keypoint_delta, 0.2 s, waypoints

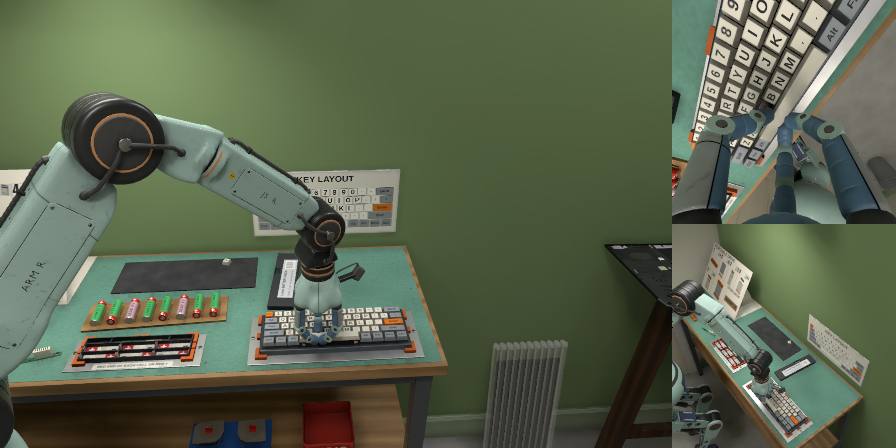R -30 670 721, -1 100 0, 6 0 -100, 10, tips 0 -21 147, 7 5 147, -7 5 147. Base. Camera 716, 0 50 86, 100 -1 0

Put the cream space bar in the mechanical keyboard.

R500502500502501490501501508t500505498i496496497m504496497 B500500500
